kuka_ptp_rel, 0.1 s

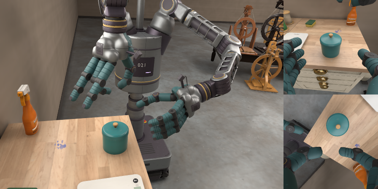R joints -11 40 -21 91 -8 49 53, 736 -268 244, 0 0 -100, 61 -79 0, 44, tips 0 -38 208, 37 164 207, 0 35 211, -37 164 207. L joints 45 98 71 80 -41 45 10, 777 -129 141, 7 -94 -34, -100 -7 0, 166, tips 0 99 232, 37 -96 235, 0 -95 235, -37 -95 235. Torso joints 242. Camera 1490 -361 622, -86 24 -46, 23 97 7

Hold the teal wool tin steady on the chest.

END
